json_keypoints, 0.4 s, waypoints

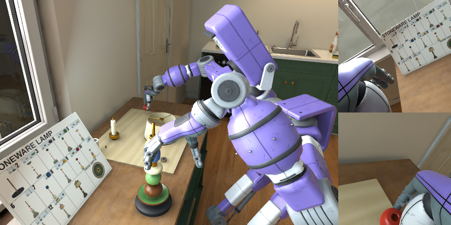R 311 -726 64, 18 1 -98, 4 -100 0, 21, tips 15 22 124, 15 72 125, 6 44 65, -10 42 57. L 493 229 362, 0 0 -100, -91 42 0, 96, tips 15 12 123, 21 -106 124, 4 -106 125, -13 -107 122. Base. Camera 675 669 722, -31 -84 -44, -94 34 3
{"right": {"points": [290.2, -726.9, 182.1, 310.7, -705.8, 63.9, 312.3, -746.8, 64.0], "thumb": [15.0, 21.9, 124.1], "index": [14.8, 71.7, 125.3], "middle": [6.4, 44.0, 65.5], "ring": [-10.0, 41.5, 57.2]}, "left": {"points": [492.9, 229.5, 481.8, 440.3, 253.7, 361.8, 545.6, 205.0, 361.9], "thumb": [15.1, 12.0, 123.1], "index": [21.1, -105.7, 124.2], "middle": [4.0, -106.2, 125.3], "ring": [-12.5, -106.9, 121.5]}, "base": [0.0, 0.0, 0.000]}

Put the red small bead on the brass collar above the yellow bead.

{"right": {"points": [313.5, -647.4, 229.3, 330.3, -628.8, 111.2, 337.5, -653.8, 111.1], "thumb": [16.3, 33.4, 121.5], "index": [16.1, 60.0, 123.2], "middle": [6.5, 45.0, 62.8], "ring": [-10.0, 42.7, 55.8]}, "left": {"points": [492.8, 229.8, 481.6, 440.2, 254.0, 361.6, 545.5, 205.4, 361.7]}}
